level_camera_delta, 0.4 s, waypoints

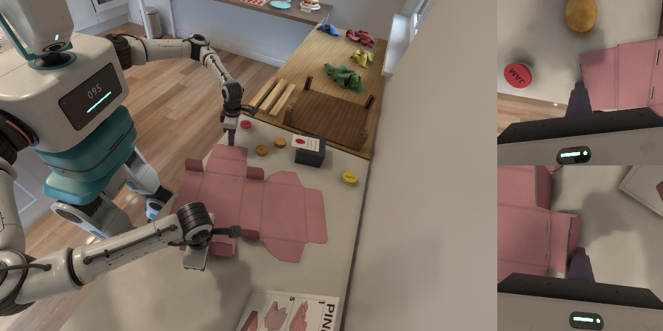R -75 695 224, 0 100 5, -10 5 -99, 0. L -21 727 732, 0 100 1, -10 1 -99, 0. Base. Camera 740, 6 77 64, 100 -8 0

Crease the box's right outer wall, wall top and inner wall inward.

R510470550495501500501 L500500497498500500500 B500500500
